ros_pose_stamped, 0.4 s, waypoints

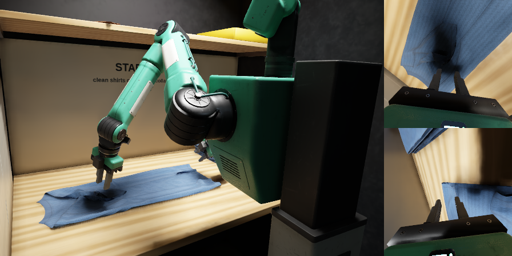R 561 -48 105, 70 8 -71, -70 -9 -71, 35. L 417 411 101, 25 13 -96, -84 -47 -28, 32. Base. Camera -488 525 493, 87 -44 -21, -44 -90 4
right_pose: {position: {x: 0.5610, y: -0.0480, z: 0.1050}, orientation: {x: -0.691, y: 0.613, z: -0.255, w: 0.285}}
right_gripper: {position: 0.0346}
left_pose: {position: {x: 0.4172, y: 0.4114, z: 0.1005}, orientation: {x: -0.854, y: 0.501, z: -0.074, w: 0.122}}
left_gripper: {position: 0.0322}
base: {forward: 0.0000, left: 0.0000, turn_left: 0.000}

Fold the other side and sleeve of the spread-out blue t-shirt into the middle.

right_pose: {position: {x: 0.5609, y: -0.0478, z: 0.1050}, orientation: {x: -0.691, y: 0.613, z: -0.255, w: 0.285}}
left_pose: {position: {x: 0.4362, y: 0.4212, z: 0.0875}, orientation: {x: -0.956, y: 0.283, z: -0.024, w: 0.073}}
left_gripper: {position: 0.0323}
